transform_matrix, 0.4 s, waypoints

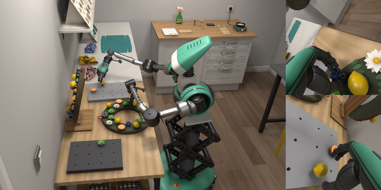R 632 -449 100, 25 -12 -96, 42 91 0, 62, tips 15 8 124, 23 86 126, 7 85 126, -10 40 66, -21 39 59. L 409 -182 71, 17 -8 -98, 41 91 0, 30, tips 15 -22 125, 24 -66 126, 7 -68 126, -10 -43 56, -22 -42 51. Base. Camera 583 1560 1271, -12 -82 -56, -99 13 2
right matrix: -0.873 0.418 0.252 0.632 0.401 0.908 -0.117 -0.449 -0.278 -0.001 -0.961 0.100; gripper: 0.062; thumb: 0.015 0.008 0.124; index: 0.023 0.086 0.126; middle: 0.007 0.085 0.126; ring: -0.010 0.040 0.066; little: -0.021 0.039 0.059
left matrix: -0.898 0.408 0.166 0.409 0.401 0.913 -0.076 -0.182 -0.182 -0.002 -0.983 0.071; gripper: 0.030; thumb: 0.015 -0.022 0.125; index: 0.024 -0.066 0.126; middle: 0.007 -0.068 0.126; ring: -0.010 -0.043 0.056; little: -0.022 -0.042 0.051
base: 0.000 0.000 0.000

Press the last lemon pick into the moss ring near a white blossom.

right matrix: -0.873 0.418 0.252 0.631 0.401 0.908 -0.117 -0.449 -0.278 -0.001 -0.961 0.100; gripper: 0.063; ring: -0.010 0.041 0.065; little: -0.021 0.039 0.060
left matrix: -0.897 0.409 0.166 0.409 0.402 0.912 -0.077 -0.181 -0.183 -0.002 -0.983 0.068; gripper: 0.014; thumb: 0.016 -0.032 0.123; index: 0.023 -0.062 0.125; middle: 0.006 -0.063 0.124
